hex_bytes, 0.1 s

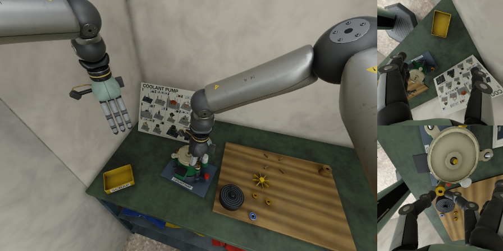R 39 581 372, -1 100 0, 52 1 85, 15, tips 0 -17 145, 23 102 129, 0 15 146, -23 99 132. L -255 394 444, 0 100 -1, -51 1 86, 126, tips 0 76 145, 23 -74 147, 0 -74 147, -23 -74 147. Base. Head -1 45. Camera 1619, 0 71 70, 100 0 0

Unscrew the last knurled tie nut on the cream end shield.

7FC8047FE7FB809AAAE0F800800800800800800800800800800800800800800800800800800000800800800800800800800800800800800800800800800800800
